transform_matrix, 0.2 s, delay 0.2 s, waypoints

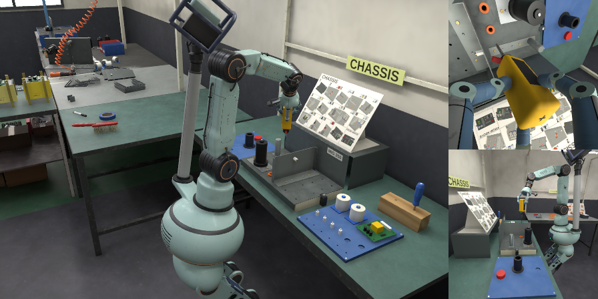R 397 169 347, 29 40 -87, 53 69 49, 39, tips 0 -25 144, 26 15 146, -24 14 145. Base. Camera -565 -1111 961, 40 80 -45, 90 -45 0
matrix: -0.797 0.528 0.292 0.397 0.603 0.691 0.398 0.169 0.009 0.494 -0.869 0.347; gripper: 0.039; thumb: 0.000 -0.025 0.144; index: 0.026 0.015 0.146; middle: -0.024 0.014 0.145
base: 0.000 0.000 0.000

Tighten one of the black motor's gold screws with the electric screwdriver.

matrix: -0.861 0.447 0.243 0.358 0.508 0.742 0.437 0.226 0.014 0.500 -0.866 0.282; gripper: 0.024; thumb: 0.000 0.010 0.122; index: -0.024 -0.011 0.102; middle: 0.024 -0.009 0.104
